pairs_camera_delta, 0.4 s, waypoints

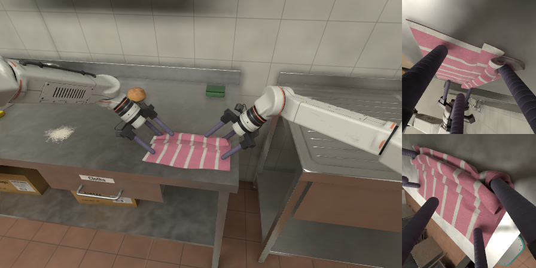R 64 33 739, -64 52 56, 49 -28 82, 93. L -145 20 754, 64 64 43, -26 -35 90, 91. Camera 1417, 0 -76 -65

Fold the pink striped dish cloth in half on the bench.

R: position x=+0 y=+2 z=+2 rotation rx=-0.6 ry=+0.1 rz=+0.1 grip=+1 | L: position x=+1 y=-1 z=-2 rotation rx=+4.4 ry=+0.4 rz=-0.4 grip=+7
